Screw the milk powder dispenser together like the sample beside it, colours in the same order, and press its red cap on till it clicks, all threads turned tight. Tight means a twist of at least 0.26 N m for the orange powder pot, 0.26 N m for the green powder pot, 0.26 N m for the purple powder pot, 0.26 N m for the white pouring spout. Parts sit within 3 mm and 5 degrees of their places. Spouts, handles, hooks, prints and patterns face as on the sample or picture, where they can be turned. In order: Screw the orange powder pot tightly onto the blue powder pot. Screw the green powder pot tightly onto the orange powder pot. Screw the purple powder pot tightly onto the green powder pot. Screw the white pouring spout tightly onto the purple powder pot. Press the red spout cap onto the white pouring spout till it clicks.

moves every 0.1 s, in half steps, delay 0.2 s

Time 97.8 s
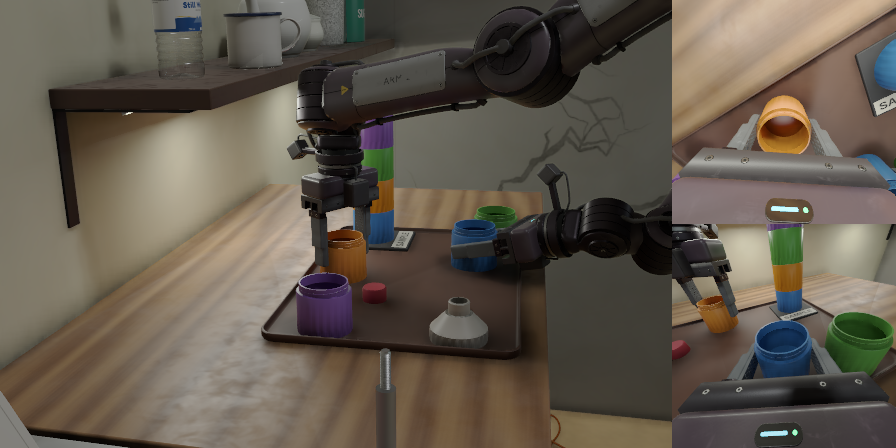C516 R548588527422527556559500581068e655538530 L501589515500600500575500566069e553513455

Le526524500
Le524522502
Le523520503
Le522516502
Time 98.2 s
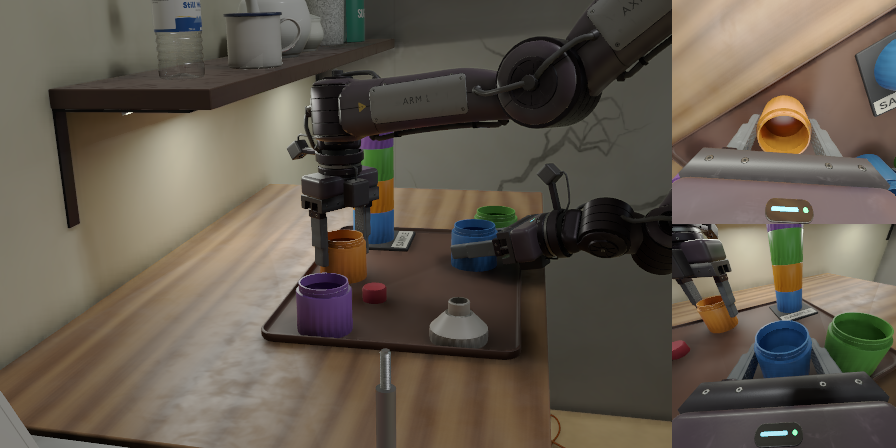C516 R548588527422527556559500581068e655538530 L501589515500600500575500566069e559519454

Le519514502
Le517512504
L506492499499498502500
L513482500499494502500
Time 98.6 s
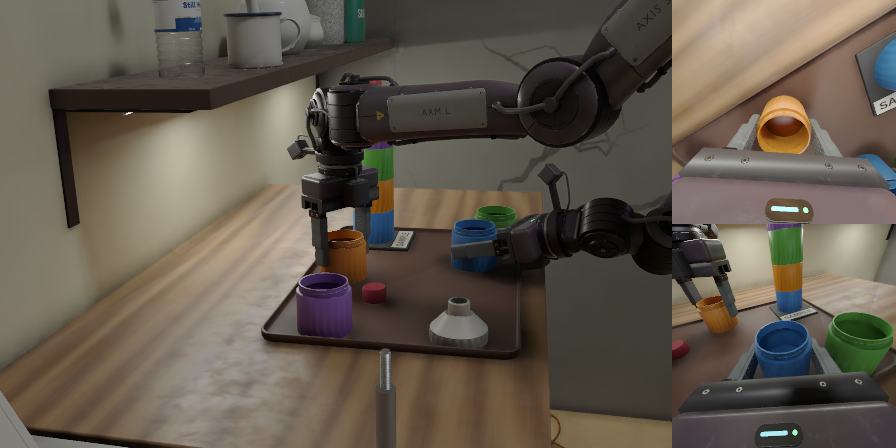C516 R548589527422527556559500581068e655538530 L501589515500600500575500566069e565524454

L529468506500486500500
L554454510500474500500
L579442514500466500500
L601436519500460500500
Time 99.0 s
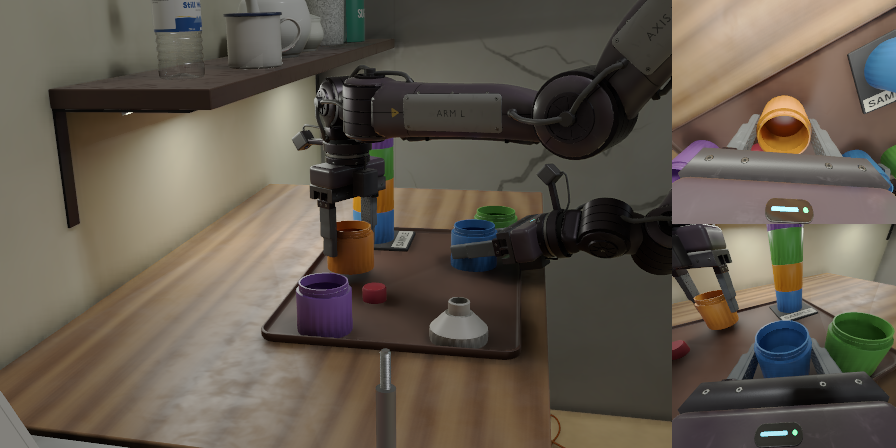C516 R548589527422527556559500581068e655538530 L505584516500600500569500572069e569527455

L613438520500458500500
L617444521498458499500
L617458521498458499500
L612476522498462499500
